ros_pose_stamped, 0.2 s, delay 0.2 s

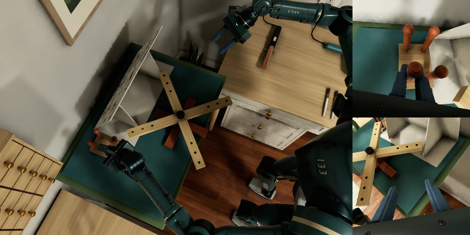R 569 -279 217, 43 61 -67, 82 -57 0, 51. L 745 270 98, 69 -6 -72, -11 -99 -2, 15. Base. Camera 374 374 1117, 19 -32 -93, -87 -49 -2
right_pose: {position: {x: 0.5688, y: -0.2790, z: 0.2169}, orientation: {x: -0.810, y: -0.422, z: -0.361, w: 0.186}}
right_gripper: {position: 0.0505}
left_pose: {position: {x: 0.7451, y: 0.2702, z: 0.0983}, orientation: {x: 0.925, y: -0.053, z: 0.375, w: 0.010}}
left_gripper: {position: 0.0147}
base: {forward: 0.0000, left: 0.0000, turn_left: 0.000}

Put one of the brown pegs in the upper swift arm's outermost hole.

right_pose: {position: {x: 0.5685, y: -0.2791, z: 0.2171}, orientation: {x: -0.810, y: -0.422, z: -0.362, w: 0.185}}
left_pose: {position: {x: 0.6888, y: 0.2332, z: 0.1498}, orientation: {x: 0.924, y: -0.099, z: 0.369, w: 0.029}}
left_gripper: {position: 0.0001}
base: {forward: 0.0001, left: 0.0000, turn_left: 0.000}
